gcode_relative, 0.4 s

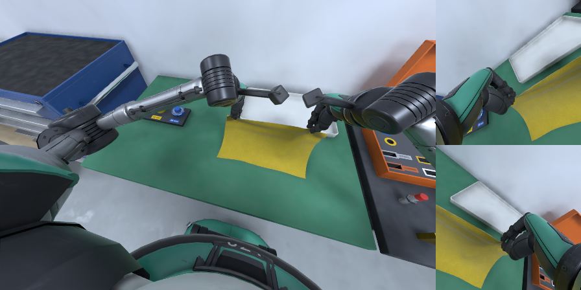R 470 -154 143, 10 1 -99, 99 0 10, 0, tips 16 31 123, 24 44 123, 6 41 122, -10 43 56, -22 42 51. L 466 69 143, 11 0 -99, -99 0 -11, 0, tips 16 -35 122, 23 -44 124, 5 -37 119, -10 -43 56, -22 -42 51. Base. Head 16 49. Camera 134 22 467, 52 18 -83, 27 -96 -4

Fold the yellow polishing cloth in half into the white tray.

T1 G91 G1 X60.1 Y-28.4 Z51.4 A0.0 B-4.4 C0.0 S0.0
T2 G91 G1 X61.0 Y-28.4 Z50.7 A-0.2 B-4.5 C-0.1 S0.0
